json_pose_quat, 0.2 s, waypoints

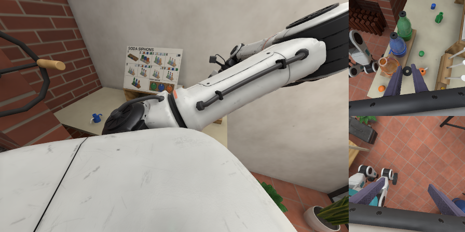R 264 -352 298, 0 0 -100, 0 -100 0, 128. L 304 537 213, -49 5 -87, 8 100 1, 26. Base. Head 79 38. Camera 87 85 533, 15 77 -62, 98 -19 0
{"right": {"position": [0.264, -0.352, 0.298], "rotation": [0.001, 1.000, 0.000, 0.000], "gripper": 0.128}, "left": {"position": [0.304, 0.537, 0.213], "rotation": [0.253, -0.040, -0.966, -0.014], "gripper": 0.026}, "base": [0.000, 0.000, 0.000], "head": [1.380, 0.669]}

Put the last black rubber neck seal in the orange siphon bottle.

{"right": {"rotation": [0.000, 1.000, 0.000, 0.000]}, "left": {"position": [0.277, 0.493, 0.239], "rotation": [0.258, 0.079, -0.963, 0.021], "gripper": 0.016}}
